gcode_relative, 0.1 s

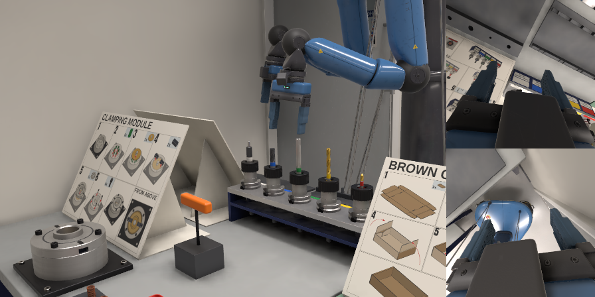R 347 -175 234, 18 3 -98, 20 -98 1, 94. L 351 217 206, 13 0 -99, -78 62 -10, 75. Base. Camera 557 1497 427, -2 -98 -21, -100 3 -5

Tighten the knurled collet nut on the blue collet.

M2
